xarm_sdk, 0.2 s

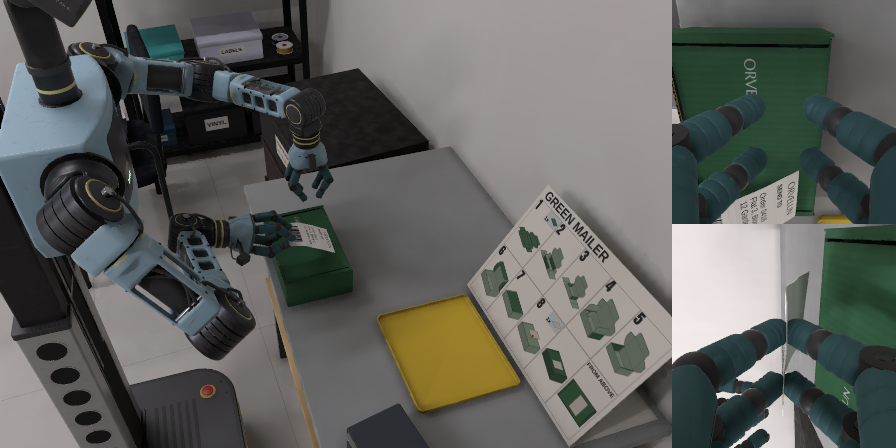R 406 -10 936, 96 1 -27, -27 -1 -96, 0, tips 18 -4 131, 19 7 130, -19 5 131, -19 -7 131. L 487 109 951, 0 1 -100, 100 2 0, 20, tips 18 18 131, 19 -18 131, -19 -18 131, -19 18 131. Base. Camera 254 -968 1815, 20 72 -66, 96 -28 -2
right.set_servo_cartesian([406.1, -10.1, 936.1, -105.7, -0.2, -89.5])
right.set_gripper_position(0)
right.move_thumb(18.5, -4.3, 130.8)
right.move_index(18.6, 7.4, 130.3)
right.move_middle(-18.6, 5.2, 130.6)
right.move_ring(-18.6, -6.6, 130.5)
left.set_servo_cartesian([487.4, 109.0, 951.4, 179.9, -0.4, 90.9])
left.set_gripper_position(154)
left.move_thumb(18.4, 18.2, 131.2)
left.move_index(18.6, -18.2, 131.0)
left.move_middle(-18.6, -18.2, 131.2)
left.move_ring(-18.6, 17.8, 131.2)
base.move(0.0, 0.0, 0.0)

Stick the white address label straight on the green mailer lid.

right.set_servo_cartesian([405.5, 15.7, 934.6, -105.7, -0.2, -89.4])
right.move_thumb(18.4, 4.5, 126.6)
right.move_index(18.6, -3.7, 125.0)
right.move_middle(-18.6, -7.0, 124.5)
right.move_ring(-18.6, 3.5, 126.0)
left.set_servo_cartesian([487.3, 108.9, 951.4, 179.9, -0.5, 90.9])
left.move_index(18.6, -18.1, 131.5)
left.move_middle(-18.6, -18.6, 131.6)
left.move_ring(-18.6, 18.4, 131.5)
